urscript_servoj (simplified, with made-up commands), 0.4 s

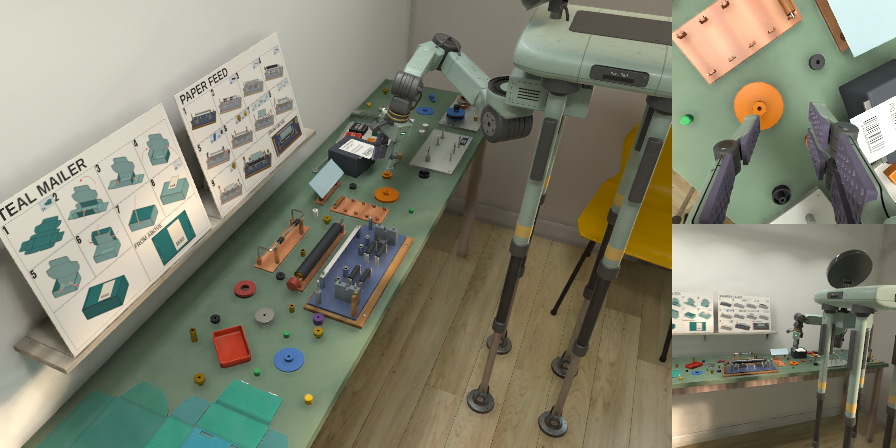R joints 47 100 -72 141 -81 94 40, 535 128 904, 21 1 -98, 81 -56 17, 45. Torso joints 618. Base. Camera 16 1574 1826, 34 -72 -61, -91 -42 0
servoj([0.8128, 1.7474, -1.2496, 2.4569, -1.4180, 1.6472, 0.6918])
rq_move(160)
set_torso([0.618])
set_base([0.000, 0.000, 0.0000])

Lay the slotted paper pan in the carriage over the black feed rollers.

servoj([1.1423, 1.6590, -1.2529, 2.3740, -1.4319, 1.6782, 0.4852])
